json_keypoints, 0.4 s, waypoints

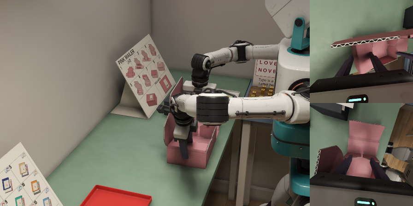R 431 -134 80, 0 0 -100, -100 2 0, 71. L 435 74 71, -1 -38 -92, -3 -92 38, 64. Base. Camera 155 1489 969, 25 -86 -44, -96 -27 -1
{"right": {"points": [431.5, -133.4, 199.7, 477.0, -134.9, 79.7, 385.9, -133.0, 79.7]}, "left": {"points": [436.0, 120.4, 182.3, 433.8, 35.8, 87.5, 435.9, 113.0, 55.4]}, "base": [0.0, 0.0, 0.000]}

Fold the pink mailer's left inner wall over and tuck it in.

{"right": {"points": [431.6, -133.8, 193.8, 475.8, -135.5, 73.4, 384.8, -133.7, 74.3]}, "left": {"points": [436.3, 79.5, 169.7, 434.5, 29.2, 53.9, 436.4, 107.4, 46.6]}, "base": [-0.1, 0.0, 0.000]}
